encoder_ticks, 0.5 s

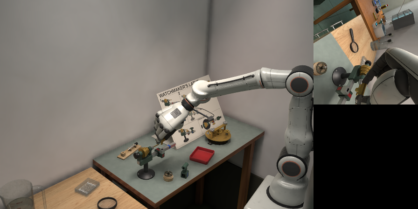R joints -8 -2 114 -119 -45 77, 608 178 173, 49 -6 -87, 15 99 2, 16, tips 21 39 176, 22 88 178, 10 64 89, -14 60 80, -31 60 73. Torso joints 367. Camera -179 1292 978, 54 -73 -42, -81 -59 0
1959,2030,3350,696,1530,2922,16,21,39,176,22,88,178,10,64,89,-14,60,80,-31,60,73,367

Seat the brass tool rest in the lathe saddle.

1959,2040,3362,709,1544,2897,1,23,62,170,25,65,171,10,63,90,-14,61,79,-31,60,73,367
